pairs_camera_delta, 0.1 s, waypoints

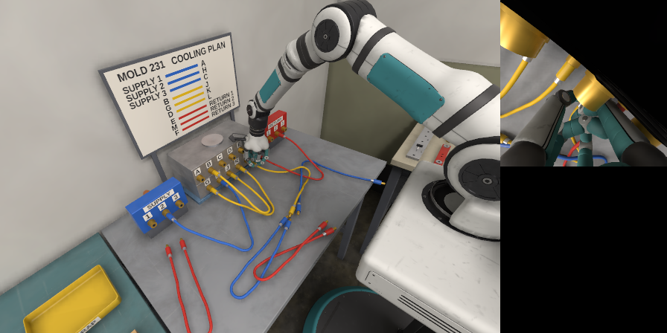R 20 -13 996, -4 78 62, 84 -31 45, 14, tips 0 -9 147, -15 4 119, 11 15 150, -5 17 148, 21 7 91. Base. Camera 678, -9 -77 -63

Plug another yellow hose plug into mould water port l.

position x=-2 y=-2 z=+1 rotation rx=+0.2 ry=+0.0 rz=+0.3 grip=-14 thumb thumb_x=+0 thumb_y=+20 thumb_z=-15 index index_x=-1 index_y=+1 index_z=-2 middle middle_x=-11 middle_y=-17 middle_z=-11 ring ring_x=+6 ring_y=-18 ring_z=-10 little little_x=+0 little_y=-1 little_z=+3 | base forward=+0 left=+0 turn_left=+0.0
